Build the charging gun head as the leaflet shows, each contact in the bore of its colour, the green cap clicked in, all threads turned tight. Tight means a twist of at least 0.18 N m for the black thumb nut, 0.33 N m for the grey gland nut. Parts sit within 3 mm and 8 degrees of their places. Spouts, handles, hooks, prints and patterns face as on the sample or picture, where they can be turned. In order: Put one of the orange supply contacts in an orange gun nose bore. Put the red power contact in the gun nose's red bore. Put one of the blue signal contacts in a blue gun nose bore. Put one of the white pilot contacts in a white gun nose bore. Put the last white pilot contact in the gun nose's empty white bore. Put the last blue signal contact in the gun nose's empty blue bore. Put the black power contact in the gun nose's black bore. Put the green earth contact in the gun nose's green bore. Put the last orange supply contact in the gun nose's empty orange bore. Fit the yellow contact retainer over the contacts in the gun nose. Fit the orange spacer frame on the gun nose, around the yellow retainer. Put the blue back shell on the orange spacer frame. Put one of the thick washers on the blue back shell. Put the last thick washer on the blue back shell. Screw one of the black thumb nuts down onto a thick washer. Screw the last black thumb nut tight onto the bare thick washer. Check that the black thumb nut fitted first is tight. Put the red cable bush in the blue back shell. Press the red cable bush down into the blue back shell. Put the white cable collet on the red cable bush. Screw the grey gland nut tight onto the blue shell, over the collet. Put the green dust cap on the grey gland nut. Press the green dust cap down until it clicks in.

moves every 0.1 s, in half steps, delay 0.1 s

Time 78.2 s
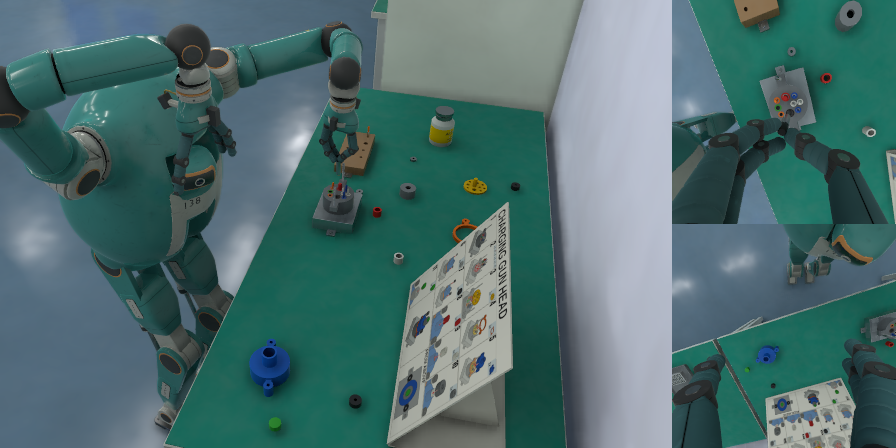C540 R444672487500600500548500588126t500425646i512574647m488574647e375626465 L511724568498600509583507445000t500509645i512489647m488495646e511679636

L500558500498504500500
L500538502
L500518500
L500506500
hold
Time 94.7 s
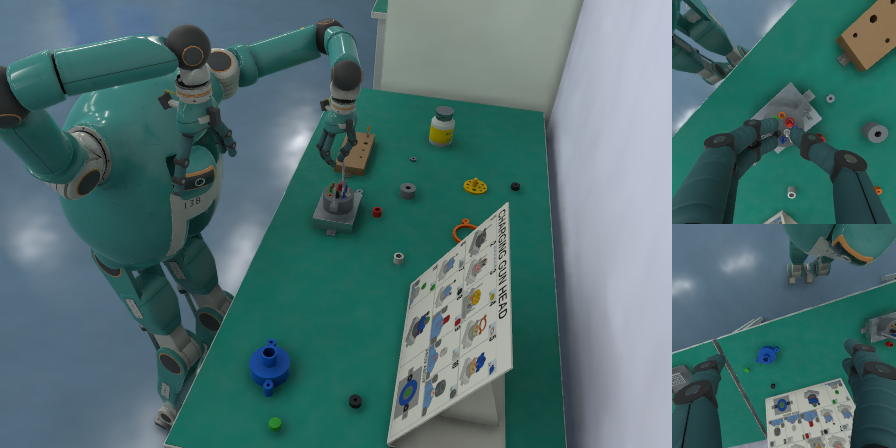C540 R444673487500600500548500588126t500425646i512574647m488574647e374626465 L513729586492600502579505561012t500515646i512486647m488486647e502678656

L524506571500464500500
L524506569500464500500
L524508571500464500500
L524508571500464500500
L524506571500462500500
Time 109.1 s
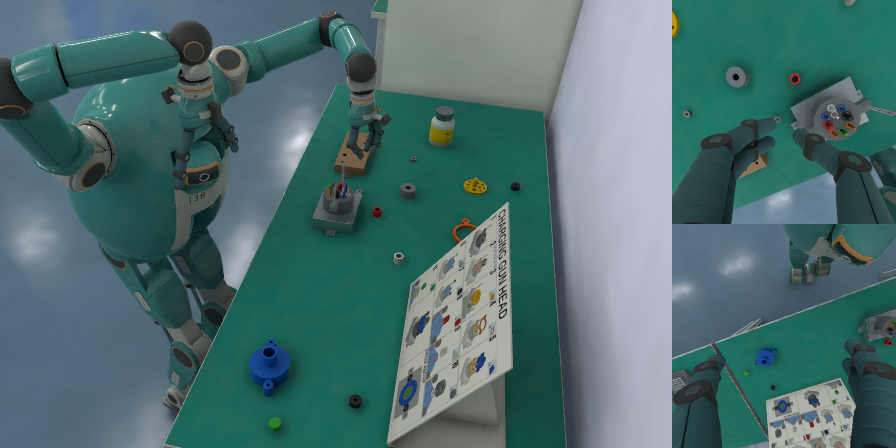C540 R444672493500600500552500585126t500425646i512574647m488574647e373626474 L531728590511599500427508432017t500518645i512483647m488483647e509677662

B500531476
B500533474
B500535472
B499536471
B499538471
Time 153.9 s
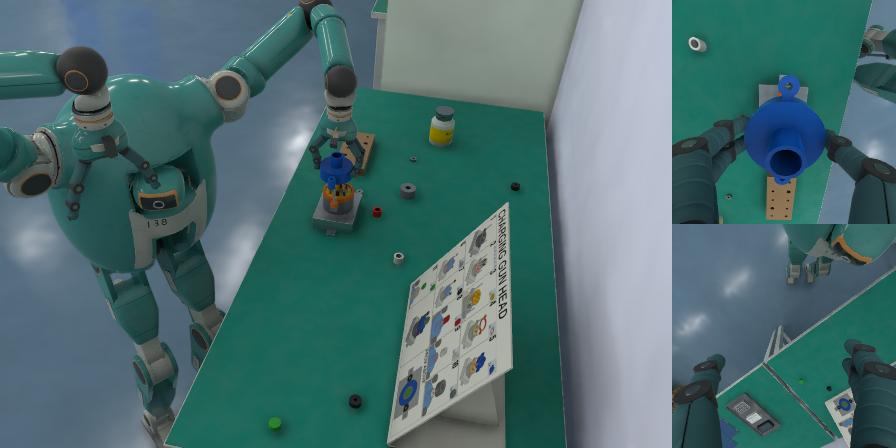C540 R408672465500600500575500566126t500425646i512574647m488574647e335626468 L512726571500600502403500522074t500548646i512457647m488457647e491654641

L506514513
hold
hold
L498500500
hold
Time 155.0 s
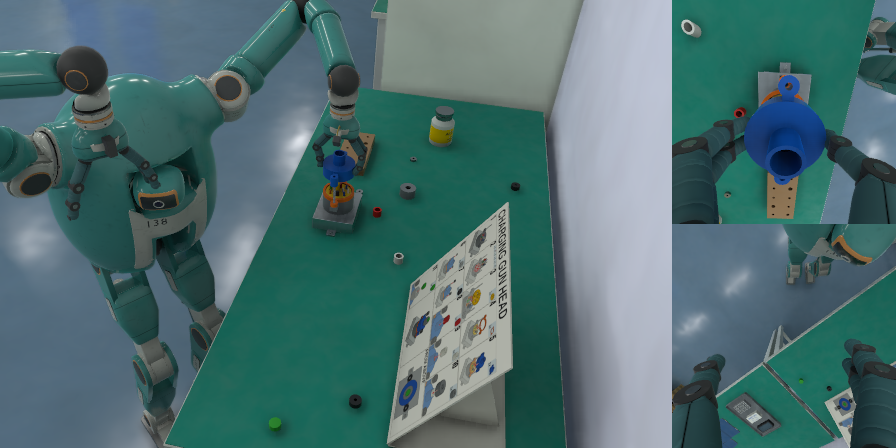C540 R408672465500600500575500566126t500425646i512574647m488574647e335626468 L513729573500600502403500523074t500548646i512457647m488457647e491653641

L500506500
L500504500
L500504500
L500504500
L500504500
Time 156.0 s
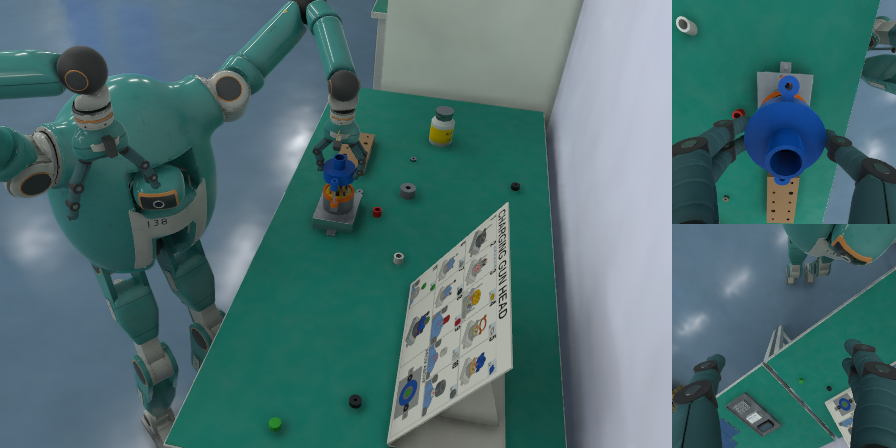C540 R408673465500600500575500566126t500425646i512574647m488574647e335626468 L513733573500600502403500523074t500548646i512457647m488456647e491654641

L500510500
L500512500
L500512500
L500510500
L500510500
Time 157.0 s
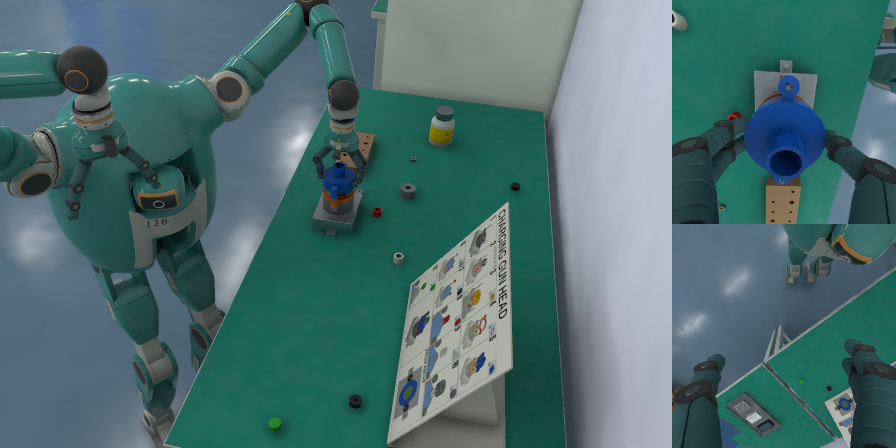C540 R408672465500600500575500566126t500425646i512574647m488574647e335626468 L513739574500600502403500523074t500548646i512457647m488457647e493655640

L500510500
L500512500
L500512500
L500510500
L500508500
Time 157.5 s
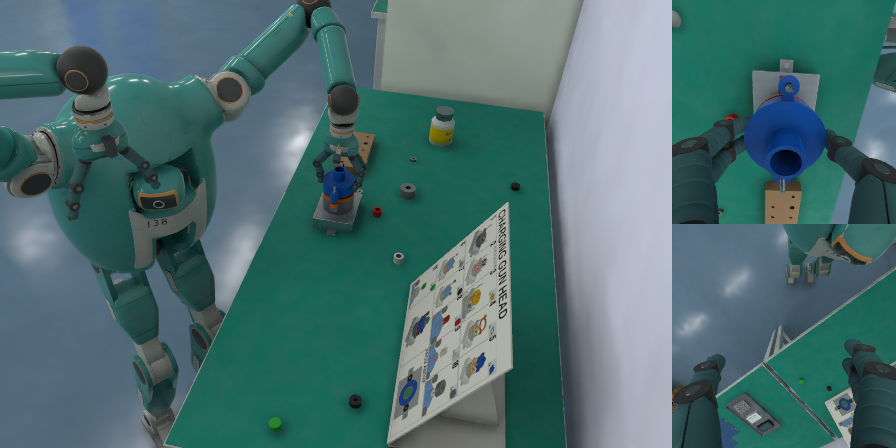C540 R408672465500600500575500566126t500425646i512574647m488574647e335626468 L513742574500600502403500523074t500548646i512457647m488457647e494655639

L500506500
hold
L500502500
L500502500
L500504500
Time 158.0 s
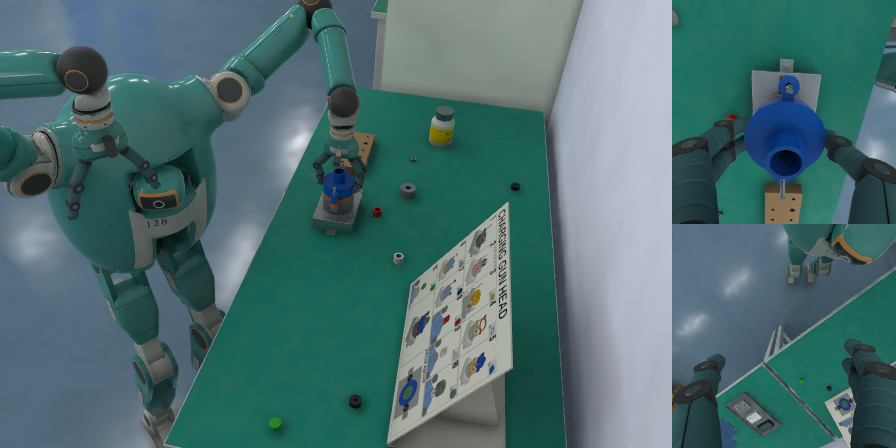C540 R408672465500600500575500566126t500425646i512574647m488574647e335626468 L513743574500600502403500523074t500548646i512457647m488457647e495656639

hold
L500500500
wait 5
Lt500484499i500513499m500512499
Lt500493500i500506500m500506500
Lt500501500i500499500m500499500
Lt500502500i500498500m500498500
Lt500503500i500497500m500497500
Lt500503500i500496500m500496500
Lt500505500i500493500m500493500
Lt500502500
hold
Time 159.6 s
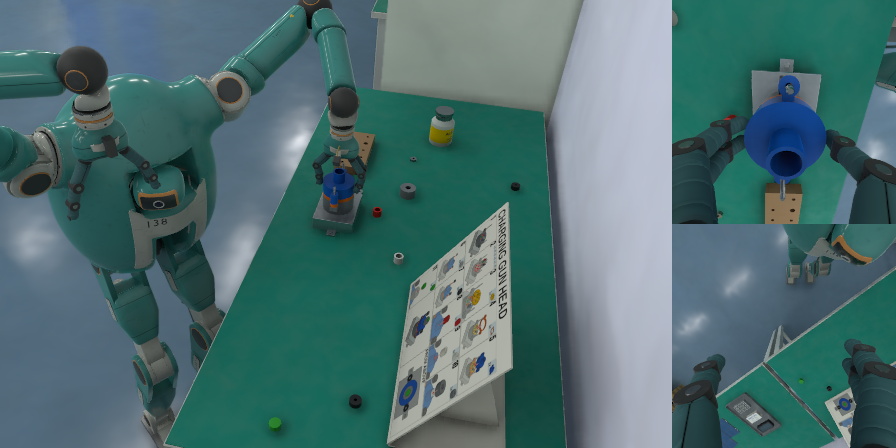C540 R408672465500600500575500566126t500425646i512574647m488574647e335626468 L513743574500600502403500523086t500554646i512451647m488450647e495656639

hold
hold
Li500499500
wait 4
Lt500502500i500498500m500498500
Lt500508501i500492501m500492501
Lt500513502i500485501m500485501
Lt500517500i500485500m500482500
Lt500511500i500486499m500486499
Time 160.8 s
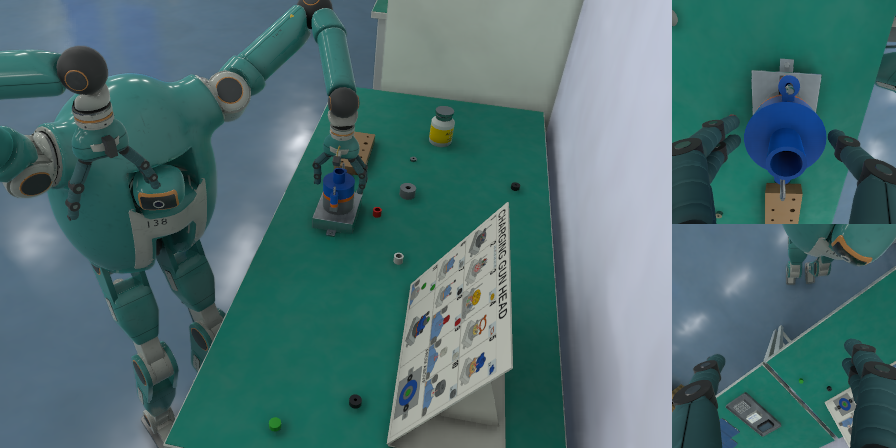C540 R408672465500600500575500566126t500425646i512574647m488574647e335626468 L513743574500600502403500523109t500563647i512437648m488437648e495656639

Lt500509499m500492499
Lt500505499
Li500498500
hold
L500488502
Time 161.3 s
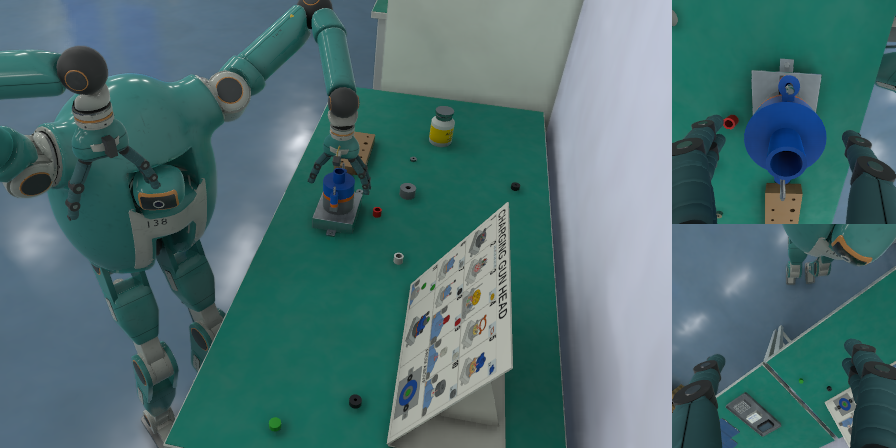C540 R408672465500600500575500566126t500425646i512574647m488574647e335626468 L513743574500600502403500523126t500575646i512426647m488426646e495656639

L500470502
L500440500500502498500
L504412503500506498500t500498500i500502500m500502500
L524420523498508500500t500490500i500510500m500510500
L552450548498510500500t500488500i500512500m500512500
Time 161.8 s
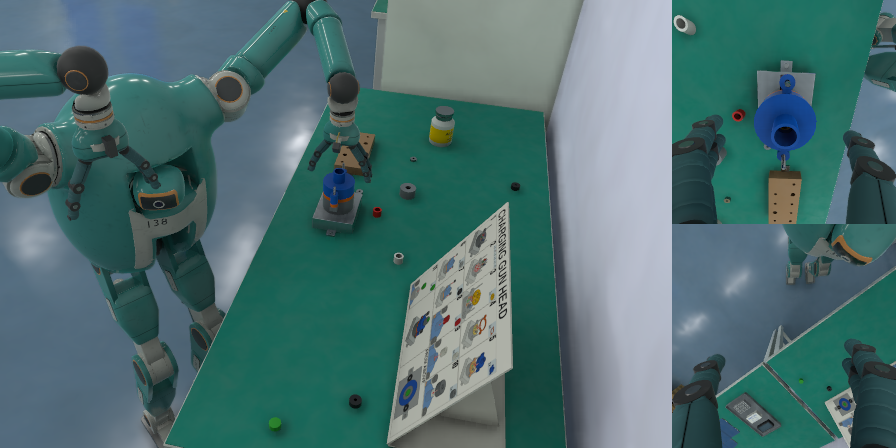C540 R408672465500600500575500566126t500425646i512574647m488574647e335626468 L515727576501600501404501526126t500572646i512429647m488429647e488651642

L571484568500510500500t500489500i500511500m500511500
L577506577500510498500t500492500i500510500m500511500
L579518579500510498500t500493500i500511500m500511500
L579522581498510498500t500494500i500511500m500511500e497508508
L577526581498512498500t500494500i500510500m500511500
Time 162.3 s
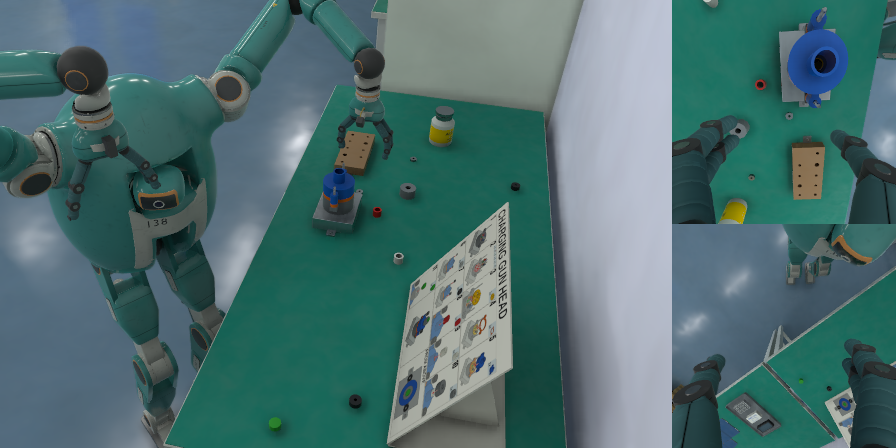C540 R408673465500600500575500566126t500425646i512574647m488574647e335626468 L533727594501600501406501534096t500559646i512445647m488446647e482649645

L575528581498512498500t500493500i500511498m500511497
L570530582500510498500t500493500i500511494m500511493
L570532582500510498500t500492499i500512489m500512487
L568534582500512498500t500492497i500512485m500512486
L566536581501512496500t500491495i500511489m500511490
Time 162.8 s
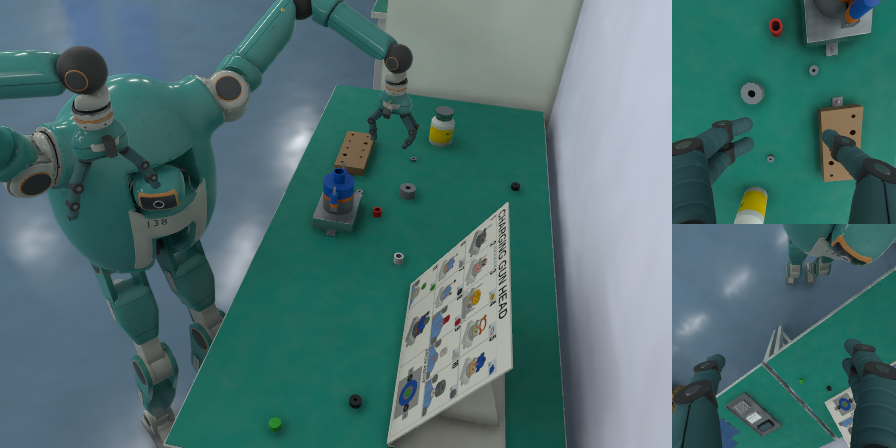C540 R408672465500600500575500566126t500425646i512574647m488574647e335626468 L553735616502600499410502544068t500549646i512463640m488464638e488654644

L566540583501510496500t500491491i500510493m500511495
L564544583498510498500t500490488i500510498m500510499
L557552578498510498500t500488488i500506499m500505499
L551562568500510498500t500490492i500505500m500504500
L534574547500510498500t500492496i500503500m500502500
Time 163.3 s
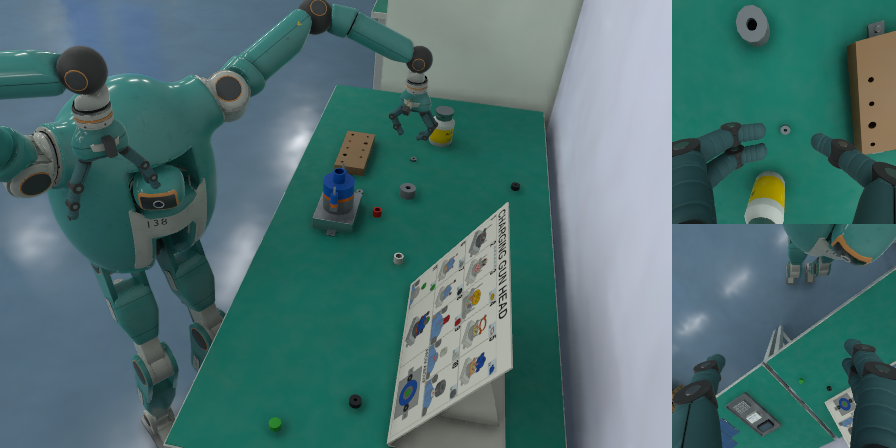C540 R408672465500600500575500566126t500425646i512574647m488574647e335626468 L569747638503600497415504552038t500532631i512476630m488477631e499664639

L514584521500510498500t500494499
L503572507500506498500t500495500
L500550502t500495500
L500524500t500494499i500502499m500502499
Lt500500501i500501500m500501500
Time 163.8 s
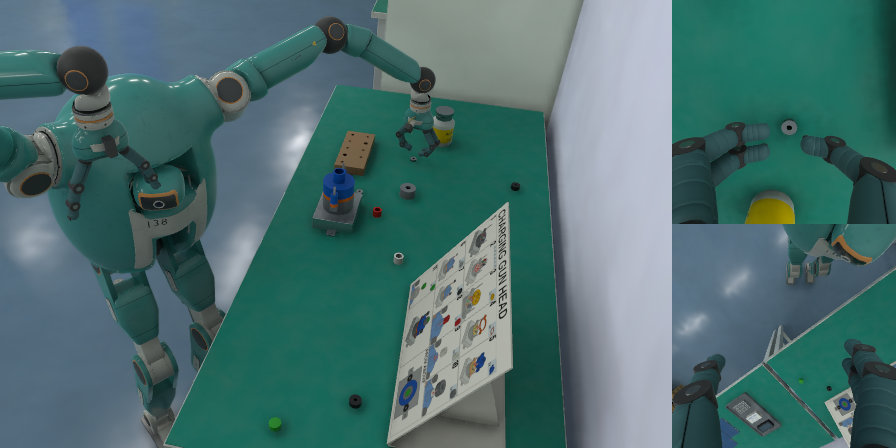C540 R408672465500600500575500566126t500425646i512574647m488574647e335626468 L573765642504600497418505557026t500523629i512479630m488479631e505671635

Lt500498499i500503499m500503499
L500500500t500500501i500499501m500500501
Lm500499500
hold
Lm500499500
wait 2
L496508501
L491518504
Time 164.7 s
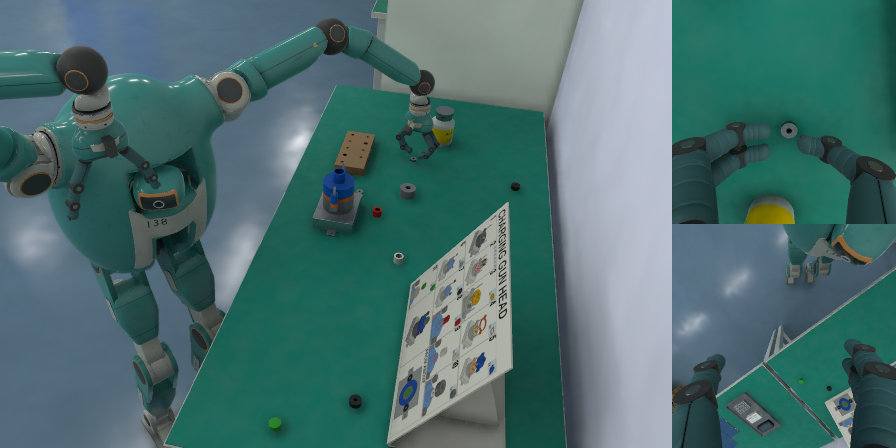C540 R408672465500600500575500566126t500425646i512574647m488574647e335626468 L572765642504600497418505557025t500522630i512479631m488479630e505671635

L491522506
L495524505
L497520504
L500514500
L500506500
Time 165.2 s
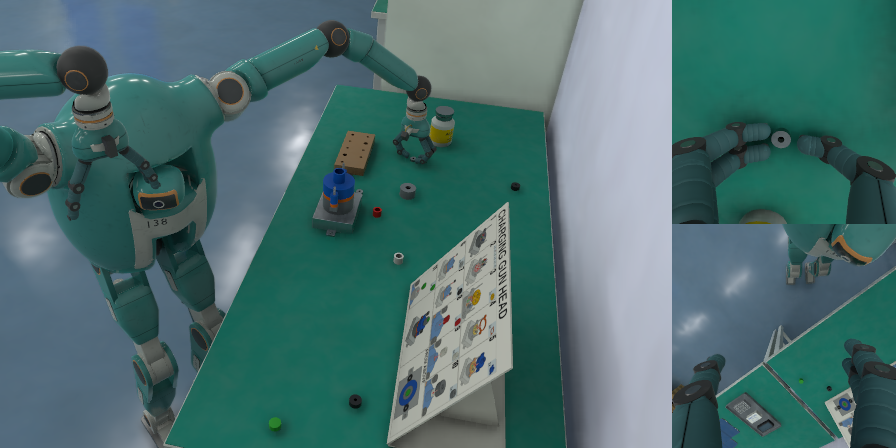C540 R408673465500600500575500566126t500425646i512574647m488574647e335626468 L571770643504600497418505557025t500521630i512479631m488479630e506673634

Lt500501500
hold
hold
Lt500496501i500505500m500505500
hold
Li500505500m500505500
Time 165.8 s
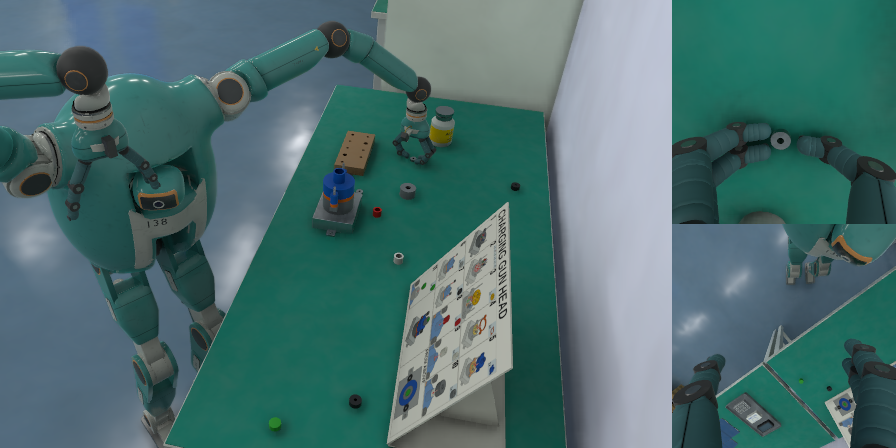C540 R408673465500600500575500566126t500425646i512574647m488574647e335626468 L571771643504600497418505557020t500519629i512482631m488482631e506673634

Lt500497501i500506500m500505500
Li500505500m500505500
Lt500498500i500506499m500505500
Lt500497500i500506499m500505500
Lt500502500i500501499m500505500
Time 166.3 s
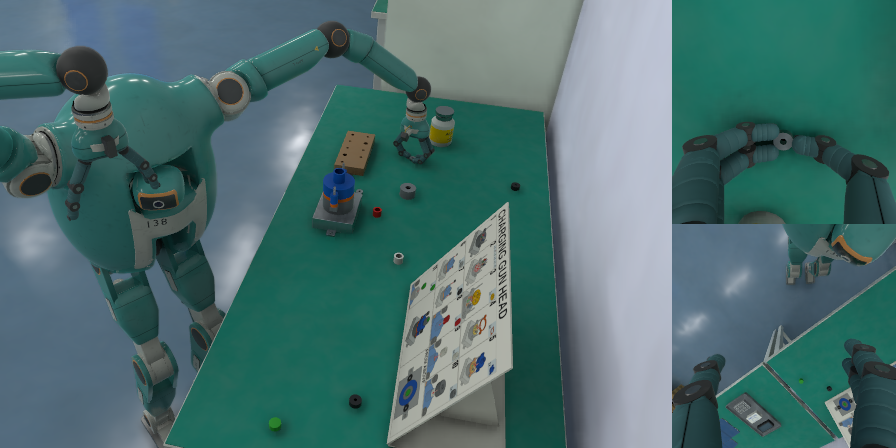C540 R408673465500600500575500566126t500425646i512574647m488574647e335626468 L571771643504600497418505557010t500516629i512488631m488489631e506673634

Lt500501500i500501500m500501500
Lt500498499i500502499m500501499
Lt500495498i500504498m500502498
Lt500493497i500505497m500504497
hold
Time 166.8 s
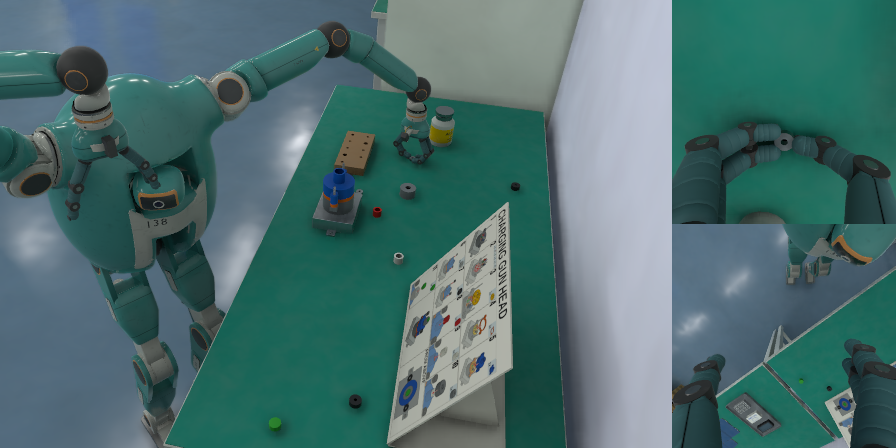C540 R408672465500600500575500566126t500425646i512574647m488574647e335626468 L571771643504600497418505557009t500516628i512489631m488489630e506673634

Li500506497m500505497
Lt500494498
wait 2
L500494500
L500484500
L500464500
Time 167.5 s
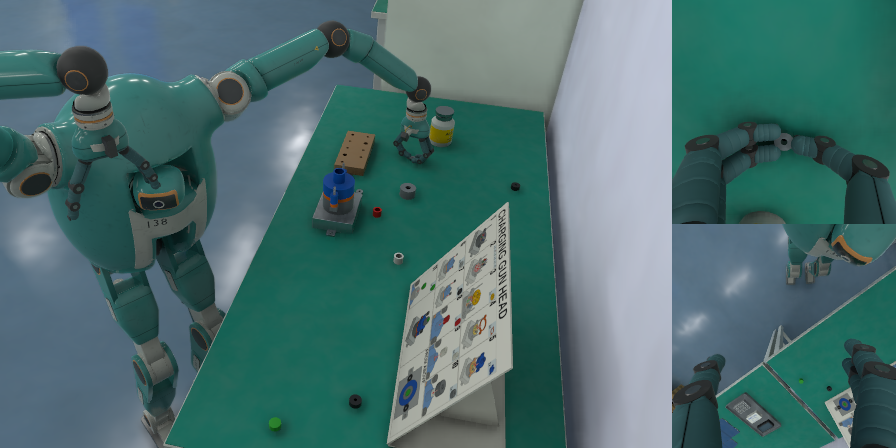C540 R408673465500600500575500566126t500425646i512574647m488574647e335626468 L571769643504600497418505557009t500515629i512489631m488489630e506672635

L500444500
L500418498
L499402492
L490406466
L481422438500502500500
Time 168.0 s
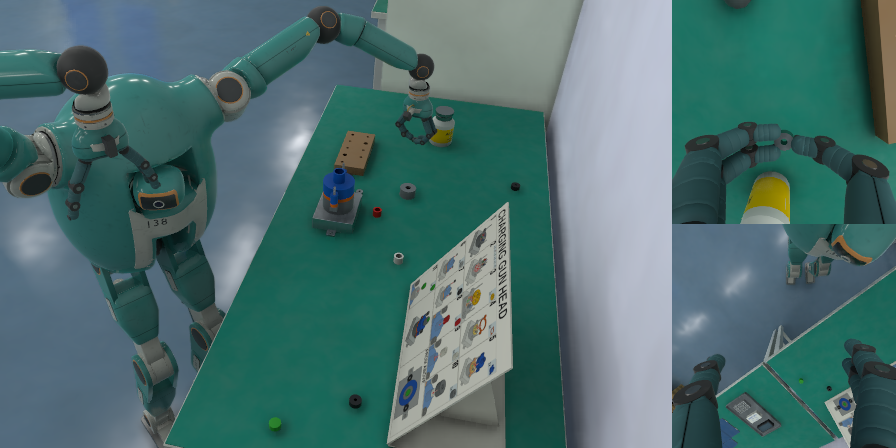C540 R408672465500600500575500566126t500425646i512574647m488574647e335626468 L570748640504600497418505557009t500515629i512489631m488489630e498663639

L472438418
L464448410
L456456409
L449460409500500500500
L445466411
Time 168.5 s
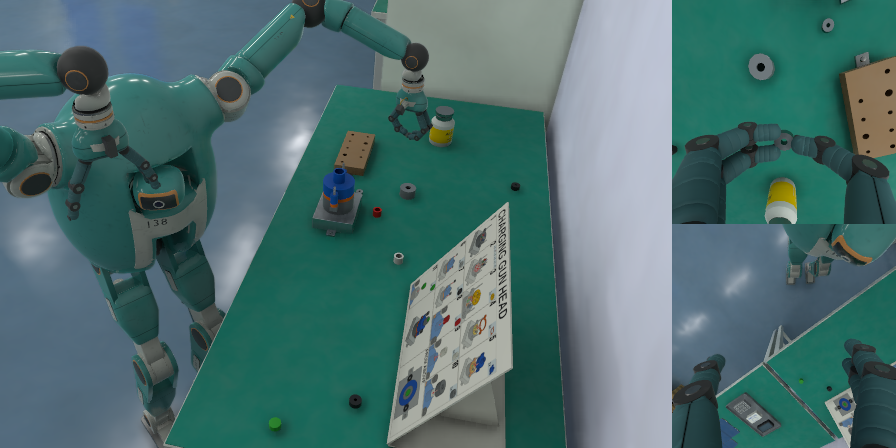C540 R408672465500600500575500566126t500425646i512574647m488574647e335626468 L560734617505600498418505557009t500515629i512489631m488489630e490655643

L441470414
L436474415500500502500
L432476416
L430480418e493498503
L427482420e500504502
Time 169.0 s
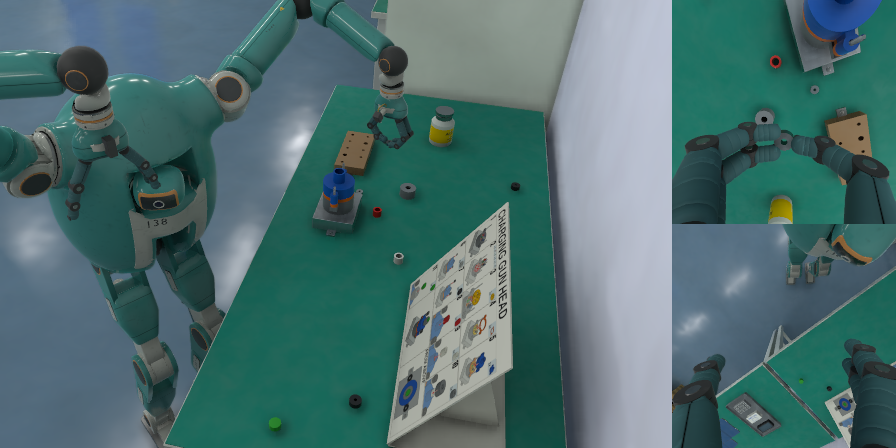C540 R408673465500600500575500566126t500425646i512574647m488574647e335626468 L542727594505600498418505558009t500515629i512489631m488489630e486651643

L425484419
L423488423
L420490424
L420492426502500502500
L422494427
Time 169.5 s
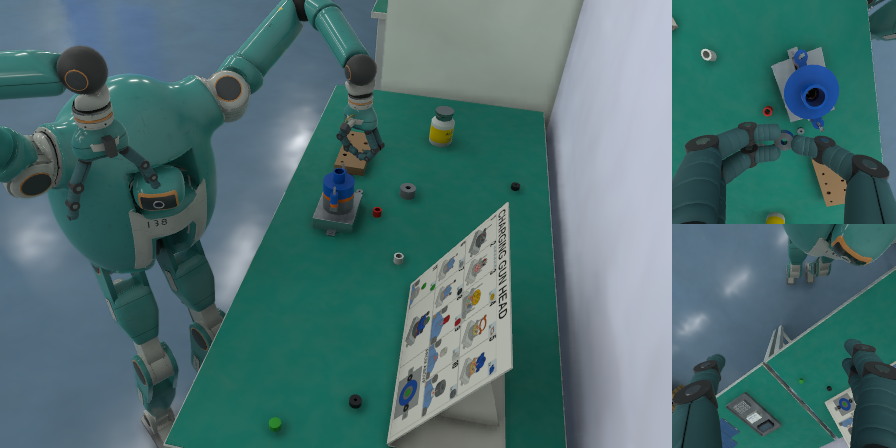C540 R408672465500600500575500566126t500425646i512574647m488574647e335626468 L521724573505600499418505558009t500515629i512489631m488489630e490653641

L425504429500500500500
L446530450
L471556472
L488556490
L496540497
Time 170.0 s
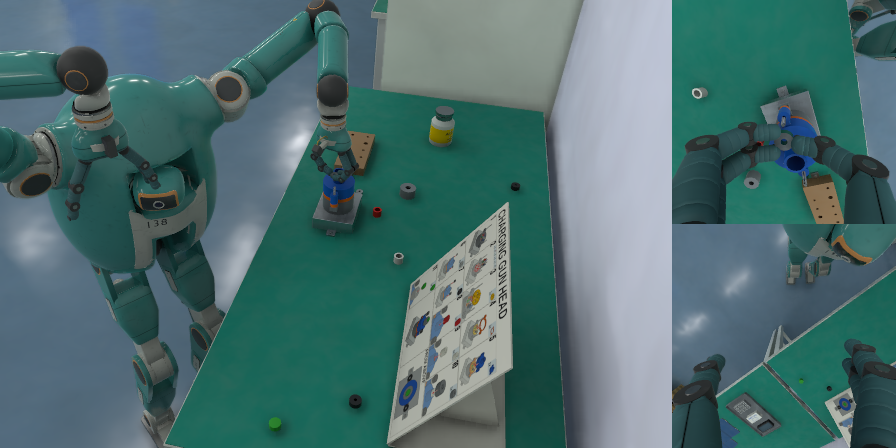C540 R408673465500600500575500566126t500425646i512574647m488574647e335626468 L509733561505600499418505558009t500515629i512489631m488489630e501660635

L500520500
hold
hold
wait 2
L504506499
L507510497500500502500
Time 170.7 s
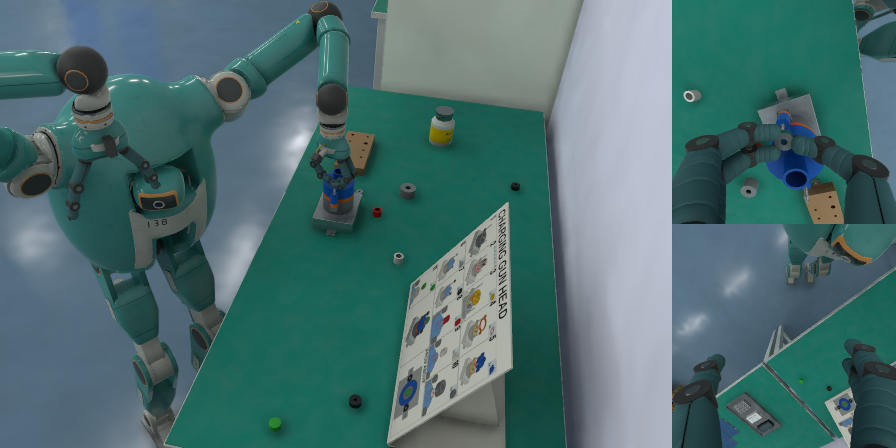C540 R408672465500600500575500566126t500425646i512574647m488574647e335626468 L509736561505600498418505558009t500515629i512489631m488489630e501661634

hold
L502502498
hold
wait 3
L500500500498500498500
L500502500
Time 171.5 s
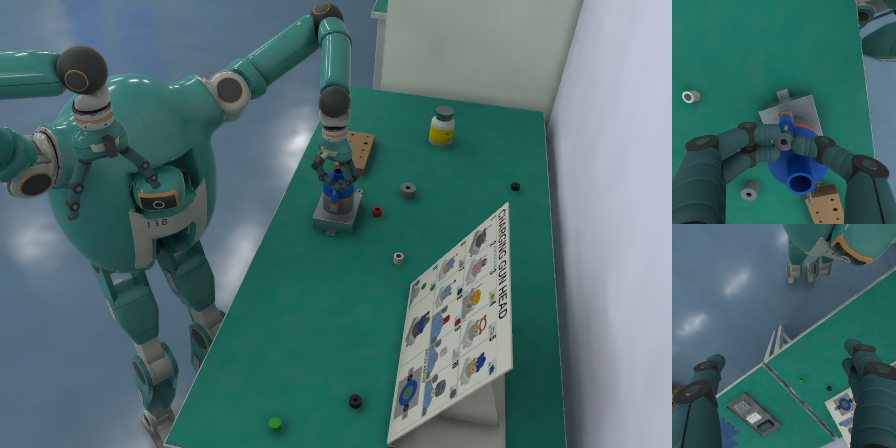C540 R408672465500600500575500566126t500425646i512574647m488574647e335626468 L510737561504600498418505558009t500515629i512489631m488489630e502661634

L500504500498500498500
L500504500
L500504500
L500506500
hold
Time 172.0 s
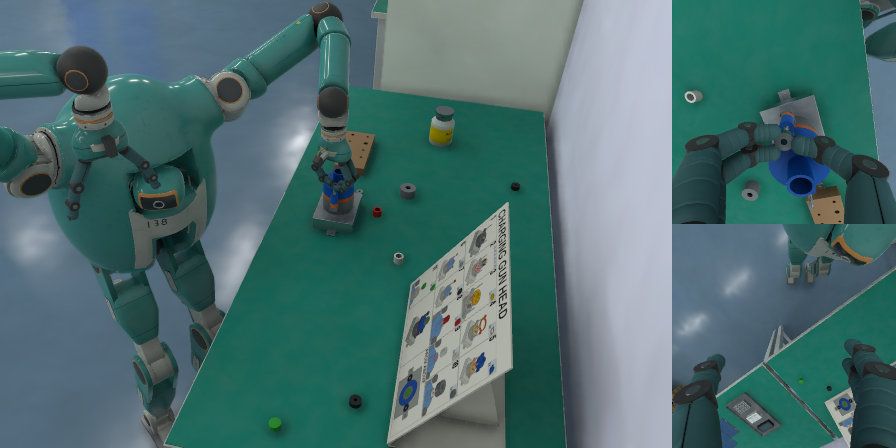C540 R408672465500600500575500566126t500425646i512574647m488574647e335626468 L510737560506600497419507558009t500515629i512489631m488489630e502661634

L500500500
hold
L500496500
hold
hold
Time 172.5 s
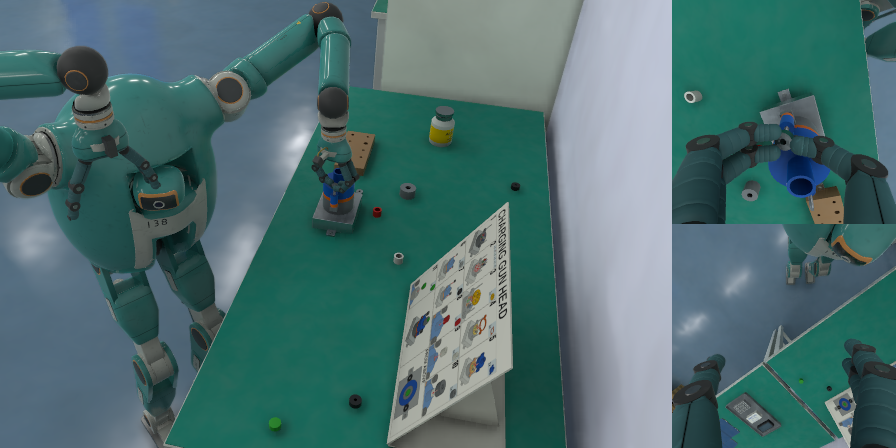C540 R408672465500600500575500566126t500425646i512574647m488574647e335626468 L510737561506600497419507558008t500514628i512489631m488489630e502661634

hold
Lt500497499
L500496500
L500496502498500498500
L500498502494500491500
L498500502490500488500
L498500502490500486500
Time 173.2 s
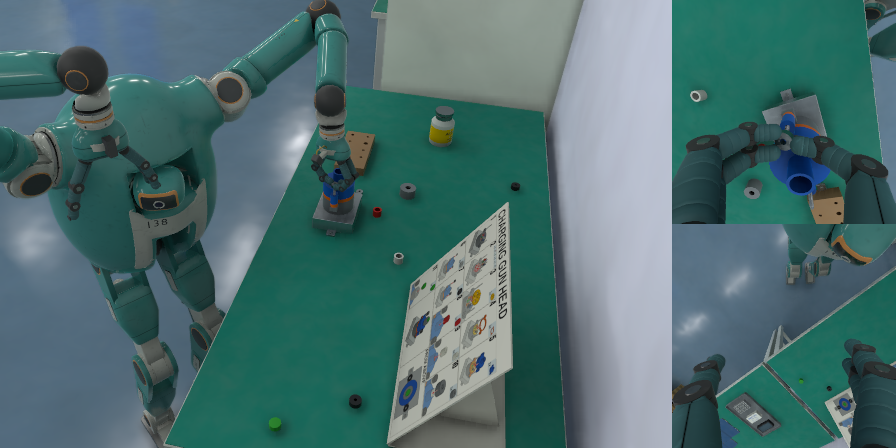C540 R408672465500600500575500566126t500425646i512574647m488574647e335626468 L510737561511599493419513557008t500514628i512489631m488489630e499658636

L501500504492498488500e474470509
L504498509491496492500e460446499
L503498507493498495500e453422479
L498500500497502495500e456408451
L496500497499502496500e445392423
